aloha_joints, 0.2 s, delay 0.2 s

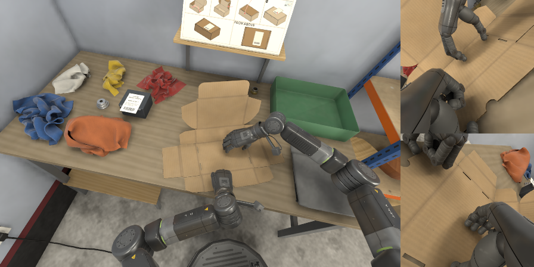R joints 77 26 -68 75 92 -67 -52, 573 -50 18, 13 0 -99, -1 100 0, 63, tips 15 8 124, 21 86 125, 4 85 125, -12 86 122, -28 88 109. L joints 51 29 -67 129 8 -91 63, 435 40 3, 21 -4 -98, -96 20 -21, 11, tips 17 -15 107, 20 -38 67, 6 -43 74, -10 -40 66, -22 -39 60. Torso joints 196. Base. Camera 211 214 734, 54 -14 -83, -16 -99 6
[0.882, 0.512, -1.167, 2.254, 0.143, -1.596, 1.104, 0.11, 0.017, -0.015, 0.107, 0.020, -0.038, 0.067, 0.006, -0.043, 0.074, -0.010, -0.040, 0.066, -0.022, -0.039, 0.060, 1.344, 0.456, -1.184, 1.314, 1.597, -1.166, -0.911, 0.65, 0.015, 0.008, 0.124, 0.021, 0.086, 0.125, 0.004, 0.085, 0.125, -0.012, 0.086, 0.122, -0.028, 0.088, 0.109, 0.196, 0.000, 0.000, 0.000]

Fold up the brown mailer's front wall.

[0.805, 0.573, -1.262, 2.336, -0.248, -1.478, 1.191, 0.10, 0.016, -0.017, 0.107, 0.020, -0.041, 0.063, 0.006, -0.043, 0.075, -0.010, -0.040, 0.067, -0.022, -0.039, 0.060, 1.343, 0.450, -1.200, 1.309, 1.580, -1.171, -0.905, 0.66, 0.015, 0.008, 0.124, 0.023, 0.086, 0.126, 0.004, 0.085, 0.125, -0.012, 0.086, 0.122, -0.028, 0.088, 0.109, 0.196, 0.000, 0.000, 0.000]
